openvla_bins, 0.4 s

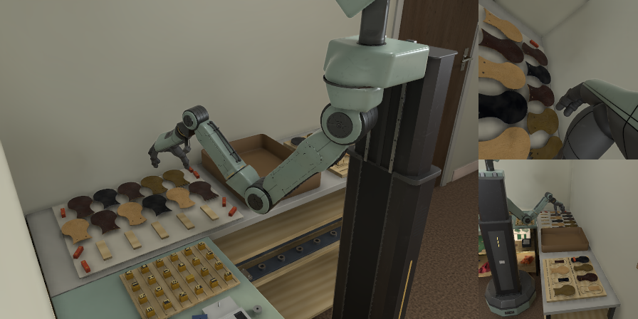R -255 16 1560, 6 68 74, -98 -11 18, 100, tips 19 -3 148, 31 116 150, 8 115 150, -13 49 80. Base. Camera 879, -2 -89 -45

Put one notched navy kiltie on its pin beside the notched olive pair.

83 156 117 134 127 127 221 128 128 128 128 128 128 128 128 128 128 128 128 128 128 128
